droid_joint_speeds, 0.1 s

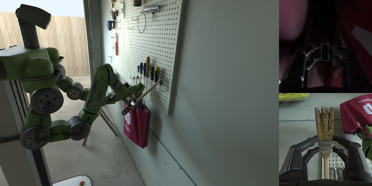R joints -12 -24 89 90 98 163 22, 491 -144 1085, 62 0 -79, 0 100 0, 32, tips 19 -24 146, 18 24 146, -18 25 146, -18 -25 146. L joints -9 41 13 57 108 142 140, 648 174 838, 3 28 -96, -98 -19 -9, 15, tips 18 15 146, 18 -17 146, -18 -17 146, -18 15 146. Torso joints 625. Camera 203 -857 1468, 39 84 -38, 91 -40 4

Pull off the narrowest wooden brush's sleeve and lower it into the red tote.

[0.00, 0.00, 0.00, 0.00, 0.00, 0.00, 0.00, 0.86, 0.000, 0.000, 0.000, 0.000, 0.000, 0.000, 0.000, 0.000, 0.000, 0.000, 0.000, 0.000, 0.00, 0.00, 0.00, 0.00, 0.00, 0.00, 0.00, 0.99, 0.000, 0.000, 0.000, 0.000, 0.000, 0.000, 0.000, 0.000, 0.000, 0.000, 0.000, 0.000, 0.000]
